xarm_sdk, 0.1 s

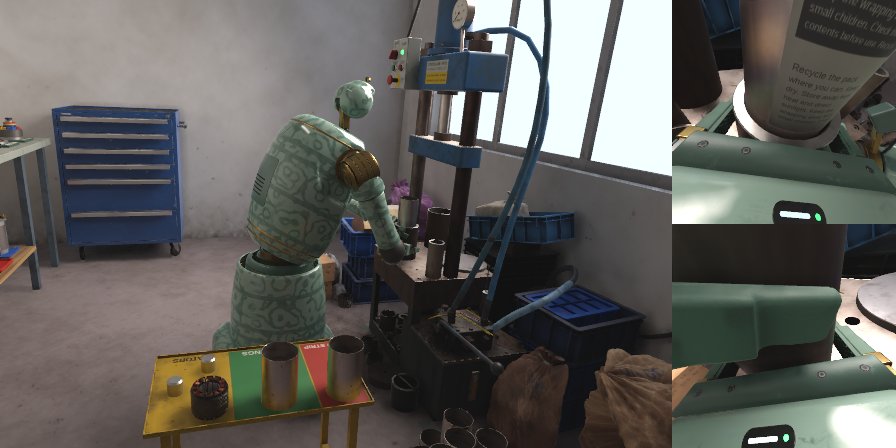R 617 131 493, 78 59 -24, 60 -80 0, 107. L 615 120 566, 71 -62 -33, -66 -75 0, 106. Base. Camera -426 -1518 1141, 38 88 -28, 92 -38 5
right.set_servo_cartesian([617.0, 131.3, 493.2, 179.9, -76.4, 37.2])
right.set_gripper_position(825)
left.set_servo_cartesian([615.3, 120.2, 566.2, -180.0, -70.8, -41.3])
left.set_gripper_position(817)
base.move(0.0, 0.0, 0.0)

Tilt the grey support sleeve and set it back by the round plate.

right.set_servo_cartesian([593.8, 138.0, 497.2, 178.7, -76.8, 38.6])
right.set_gripper_position(747)
left.set_servo_cartesian([590.4, 125.8, 571.2, -179.9, -71.5, -41.7])
left.set_gripper_position(738)
base.move(0.1, 0.0, 0.0)
